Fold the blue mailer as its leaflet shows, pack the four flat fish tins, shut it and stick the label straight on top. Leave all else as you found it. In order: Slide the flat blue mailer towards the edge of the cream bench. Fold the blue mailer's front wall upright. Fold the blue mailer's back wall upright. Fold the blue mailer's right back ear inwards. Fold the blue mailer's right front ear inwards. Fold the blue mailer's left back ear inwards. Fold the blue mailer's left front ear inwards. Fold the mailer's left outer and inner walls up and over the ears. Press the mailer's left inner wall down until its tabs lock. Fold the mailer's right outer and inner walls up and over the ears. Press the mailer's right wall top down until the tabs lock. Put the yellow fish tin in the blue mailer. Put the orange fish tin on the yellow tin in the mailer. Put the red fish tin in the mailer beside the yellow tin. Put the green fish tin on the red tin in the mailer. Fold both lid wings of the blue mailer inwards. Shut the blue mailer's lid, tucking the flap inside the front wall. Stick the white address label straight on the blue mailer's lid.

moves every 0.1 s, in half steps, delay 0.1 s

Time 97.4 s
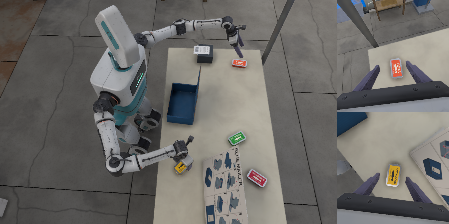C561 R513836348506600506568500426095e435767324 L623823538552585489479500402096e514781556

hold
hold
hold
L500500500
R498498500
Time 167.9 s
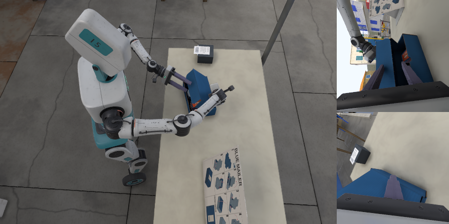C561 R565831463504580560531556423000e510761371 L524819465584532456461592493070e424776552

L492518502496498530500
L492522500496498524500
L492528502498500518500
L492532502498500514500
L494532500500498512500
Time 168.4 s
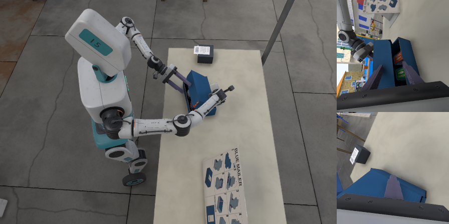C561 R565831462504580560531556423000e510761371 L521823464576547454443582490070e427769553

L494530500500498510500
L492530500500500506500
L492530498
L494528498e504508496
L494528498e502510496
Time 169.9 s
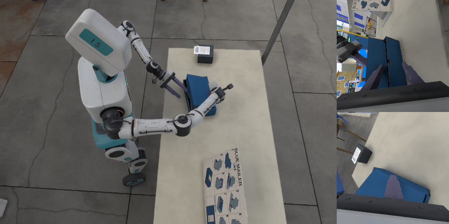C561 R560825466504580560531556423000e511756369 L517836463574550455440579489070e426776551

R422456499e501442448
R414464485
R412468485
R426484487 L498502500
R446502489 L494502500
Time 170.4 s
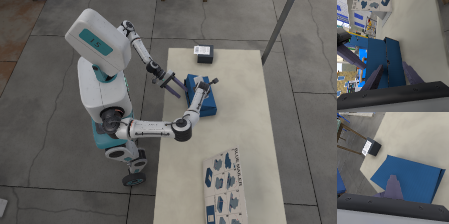C561 R538815464504580560531556423000e510742356 L517836463574550455440579489070e426775551

R468526496e498494494 L490502498
R484544498 L484502498
R490552498 L474504494
R494548500 L470504494
R496546500 L472506496
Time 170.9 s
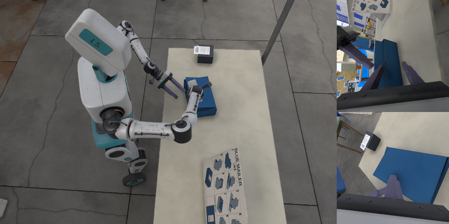C561 R532825463503580560531556423000e510744356 L511837463574550455439579489070e422777552

R498542498 L478504496
R498536498 L488502498
R498532498 L496502498
R500520500
hold
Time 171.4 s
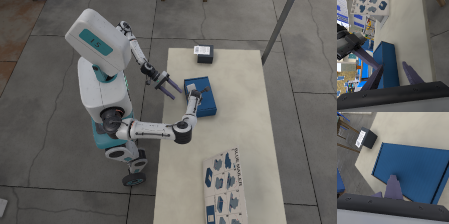C561 R532832463504580560531556424000e510749356 L508837462574550455439579489070e420778552

hold
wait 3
L504500502
hold
L502502500
L500502500
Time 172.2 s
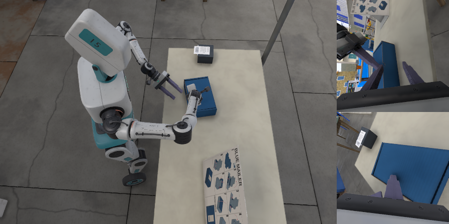C561 R532832463504580560531556424000e510749356 L508837462574550455439579490070e421778552

hold
R498496498 L498502502502496494500
R498468498e498474496 L496500506508488484500
R500444500e496462492 L496494516512482476495
R502430502e496464492 L496488528512480472500
R500448500e496474492 L497484544512480472493
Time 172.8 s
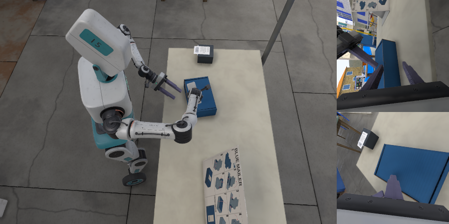C561 R532824463504580560531556423000e510742355 L507837465584543466451587490070e415785550

R500476500 L501480560512480474500
L507476578512480476500
L511474594512482478493
L515472600512484480500e470470516
L517472602510484482493e476466516
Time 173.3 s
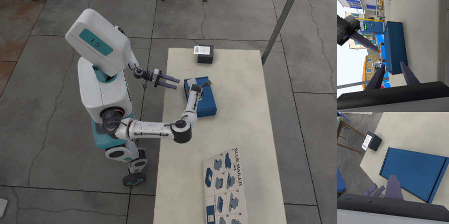C561 R532819463503580560531556423000e510741354 L509830485596524486474596494056e405783553

L519476602508486486500
L519478600506488490493
L521482600506488492500
L523486602506488492494
L523490600506490496493
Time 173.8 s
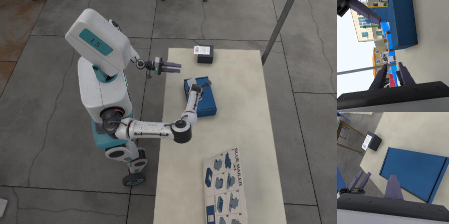C561 R532819463503580560531556423000e510741354 L515824514599514499486599498036e399774556

L525494600504490498500
L527500600504490500500
L529508598504490502500
L531516596504488504500
L535528592504488506500e524504500
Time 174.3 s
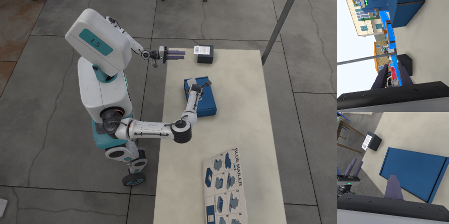C561 R532819463503580560531556423000e510741354 L522824542599513509487599501035e399772556

L537542586504490510500e532514496
L537554578504490514500e534522492
L525548554502490512500
L512522522
hold
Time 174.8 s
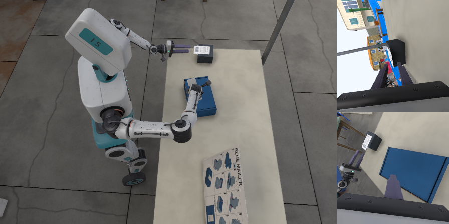C561 R532819463503580560531556423000e510741354 L531835561596521518478598503035e406776555

hold
hold
hold
L510498496500514500500
L520498492500530500500e516490502
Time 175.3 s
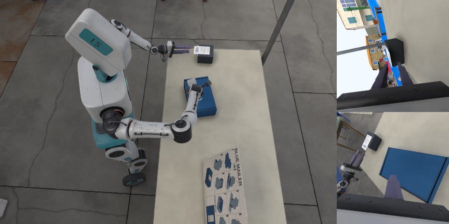C561 R532819463503580560531556423000e510741354 L532835561596521517478598503035e406776555

L522502492500534500500e534480504
L520502492498534500500e544480503
L520502490498534500500
L520502488500536502500
L520502488500538502500
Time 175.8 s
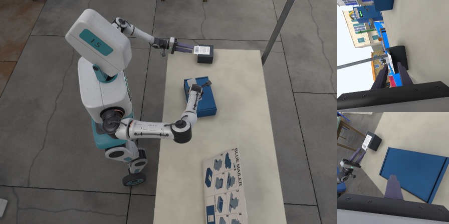C561 R532819463503580560531556423000e509741354 L538835559597521485481598510035e419772555

L520502490500538502500
L516502490500532502500
L512502494500526502500
L510500498500520500500
L508500498500514500500
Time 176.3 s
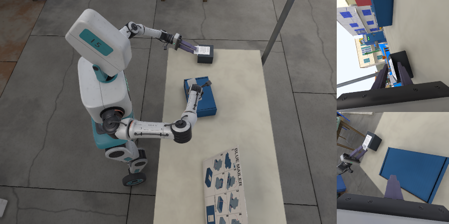C561 R532819463503580560531556423000e509741354 L542835557587522456483597516035e438779544

L504500498500508500500e543550445
Le520530468
hold
hold
hold
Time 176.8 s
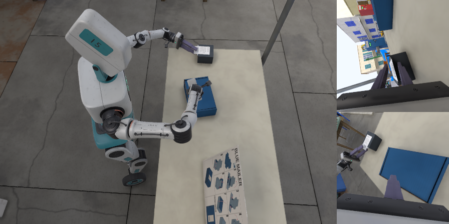C561 R532819463503580560531556423000e510741354 L543835556585522451484597517035e444786537

R500500500
L502500504498496500500e492488512
L502498508494490502500
L500496510492486504500
L500496510492484504500
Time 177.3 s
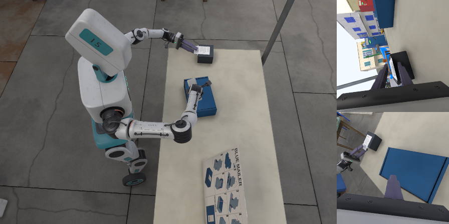C561 R532819463503580560531556423000e510741354 L543835558587521456482598512035e438779544

L502496514490480504500
L500494514488480506500
L498496508492488504500
hold
L502502500
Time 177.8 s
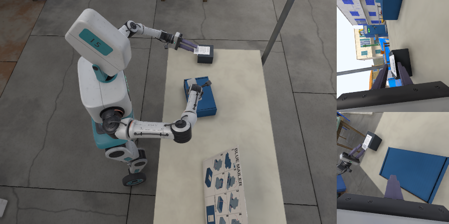C561 R532819463503580560531556423000e510741354 L543834560592521466478598502035e432774550

L500502502502500500493
L500500500
L500498500500500500500
L500500500
hold
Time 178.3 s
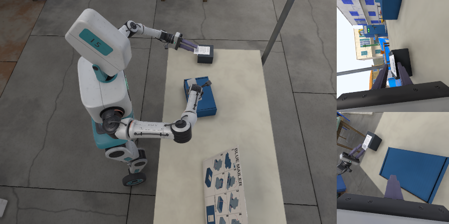C561 R532819463503580560531556423000e510741354 L543834560592522467478597502028e432774550

L500500500500500500493
hold
L500500500500500500493
hold
L500500500500500500495
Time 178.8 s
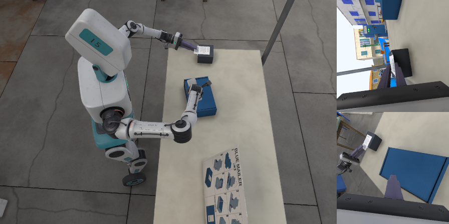C561 R532819463503580560531556423000e510741354 L543834560592522467478597502014e432774550

hold
L500500500500500500497
hold
hold
hold
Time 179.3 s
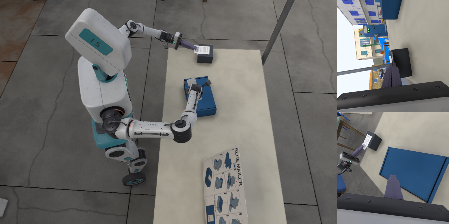C561 R532819463503580560531556423000e510741354 L543834560592521467478598502001e432774550

hold
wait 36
L500476500
L500448500
L494420500
L490410500
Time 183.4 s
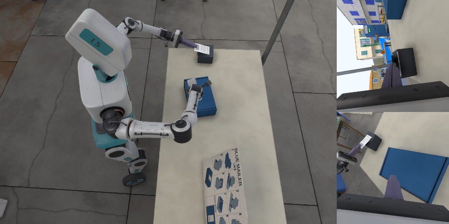C561 R532819463503580560531556423000e510741354 L543824560592522467478597502000e427766554

L494440500
L500482500
L502500500
hold
R502498500498502500509 L500498492500500498500
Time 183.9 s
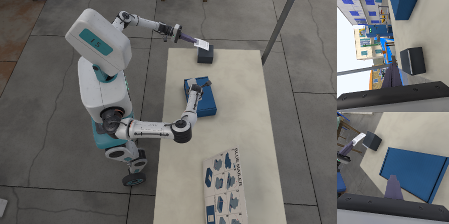C561 R532819463503580560531556423000e510741354 L542816560592522467478597502000e423761556

R516488498488504498500 L499490456500494488500
R534478496474508496521 L495484418500488480500
R548476497468512496500 L491484404502486480500
R558480497468512496513 L487486400502488482500
R564486497470510496500 L485492396502490484500
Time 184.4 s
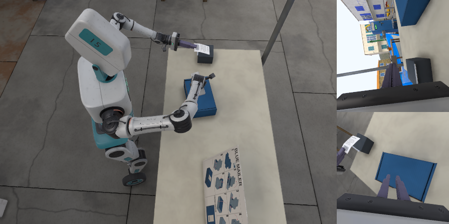C561 R542814462510591540526536410034e509734368 L540813539597508476492600501000e412767557

R568488497470510494500 L483496398500490486500
R564496497470512492500e485498590 L483500398500490488500
R560502497470512492500e479508596 L483504400500492492500
R554510495470512492500 L483506400500494498500
R542516495472512492500 L485506398500494500500e528528486
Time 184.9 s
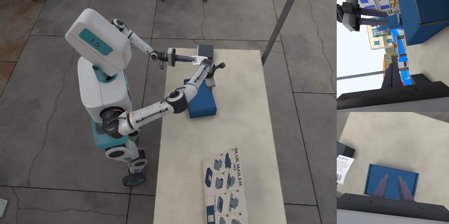C561 R559814461517598511517508402034e504736393 L535813511599500484500600501000e411777554

R522510496484508492500 L487508396500494504500e538528485
R508502498494502496500 L489508396498496508500
L493508394498498514500
L499506396498498518500
L509502398498498522500e577522459
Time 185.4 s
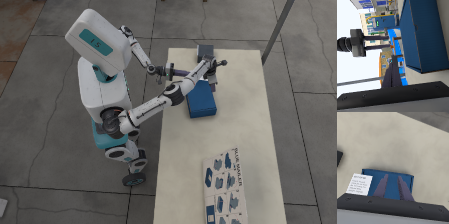C561 R562815460520598503514500401034e502740400 L533815481599510488490599498000e424786548

L515502396496498526500e589512453
L521496398496498530500e597504445
L523494410496498530500e591496443
L515496446498500520500
L506500484
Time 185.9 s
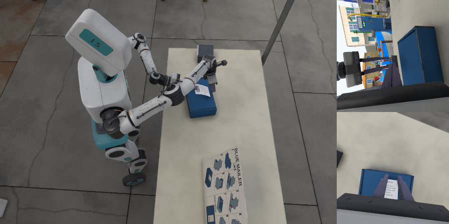C561 R562815460520598503514500401034e502740400 L537814457594533489467594495000e447787534

L500502500
hold
R500504498 L500504500
R494524498 L502522502
R488544498 L504538502500498500500
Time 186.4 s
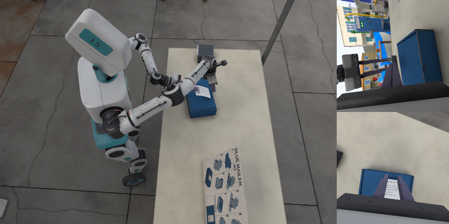C561 R561817460520598503514500401034e502740399 L538816457594533489466594495000e446788534

R486544500 L500538498
R488530500 L496530498
R490522498 L492528498
R492520498 L490528498
R492526498 L488528498
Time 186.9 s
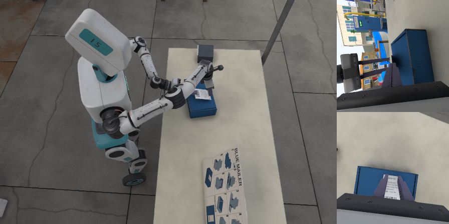C561 R558826460520598503514500401034e504743397 L536825457594533490466594495000e444793532

R492530498 L490524498
R496526500 L496516500
R500518500 Le504498498
R500516500e498504506 L500500500
R500514502 L500498500500500500513
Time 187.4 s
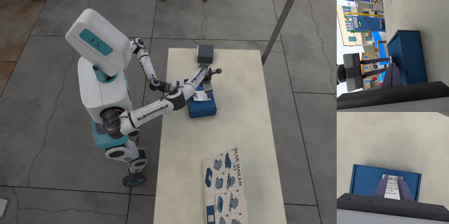C561 R557832460520598503514500401034e504745398 L535829456594533490466594495000e443794532

R500510502
hold
hold
hold
hold
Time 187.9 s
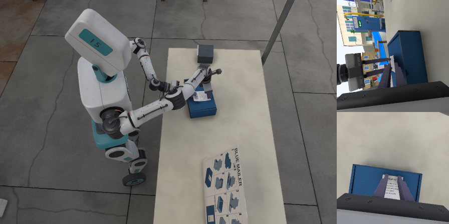C561 R557833460520598503514500401034e504745398 L535829456594533490467594495014e443794532

hold
hold
R500510500 L482496498
R500512500 L462488494
R500514500 L456486493
R496514500500500500500 L456484493
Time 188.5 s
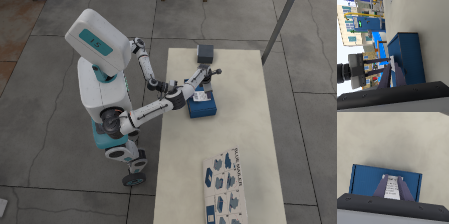C561 R557833460521598503514500401034e504745398 L529827455594533490466594495014e441795533

R478496498 L460476493e494498506
R456480495 L466468496e500494504
R452482493 L480476498e500496502
R456504491
R476524496 L500500500
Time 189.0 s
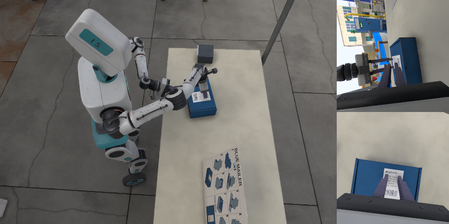C561 R548830459521598503514500401034e505738392 L521821454594533490466594495014e440794534

R490524498
R476498498
R456478493
R454482493e496464488
R458504493e496478496
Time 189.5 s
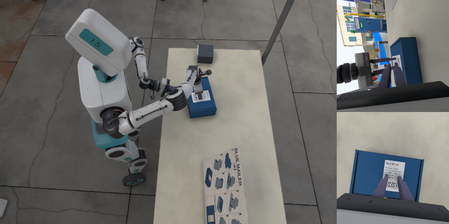C561 R540830458521598503514500401034e505733390 L521821454594533490466594495014e440794534

R474524498e498498502
R492530498
R500520500
R500516500
hold
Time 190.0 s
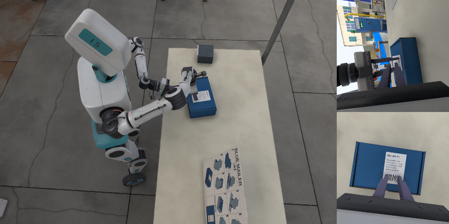C561 R536833457521598503514500401034e504733390 L520821454594533490467594495014e440794534

hold
R498476492500500500504 L502496504498500500504
R498438478500500500521 L502490508498498500528
R499422454 L498472518
R495432428500500500539e497442428 L494458528502500500540
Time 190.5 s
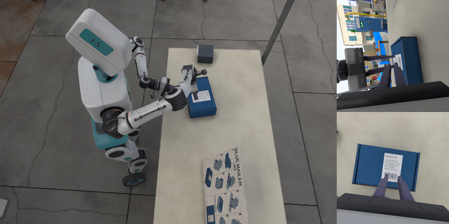C561 R535823451521598503514500401044e504725383 L521818456594533491467594494015e439793536

R495442416e491444418 L494452534500500500540
R493444414500500502524e489454414 L496450534500500500540
R493444414e485462412 L496452534500500500535
R493448420e481468420 L496454532500500500500
R495470450 L496474520
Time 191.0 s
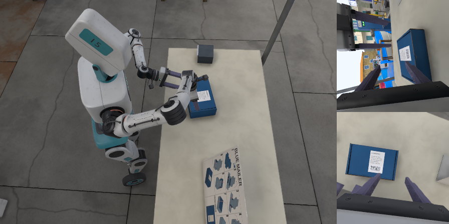C561 R533807428521598504514501401090e500713359 L519804466594533490466594494090e435782545

R500490484 L500492506
hold
hold
hold
hold
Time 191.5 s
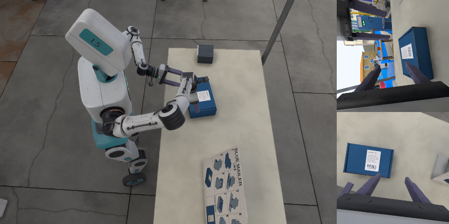C561 R533806426521598503514500401090e500712357 L519803466594533490466594494090e434782545

hold
hold
hold
hold
hold
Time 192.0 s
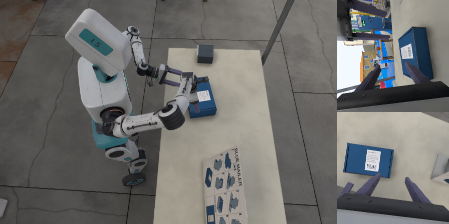C561 R533806426521598503514500401090e500712357 L519803467594533490466594494090e434782545

hold
hold
hold
hold
hold
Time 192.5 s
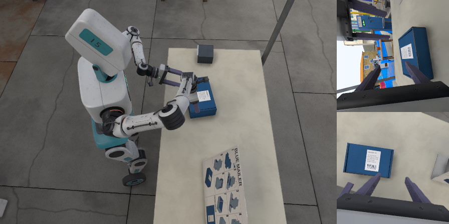C561 R533806426521598503514500401090e500712357 L519803467594533490466594494090e434782545

done
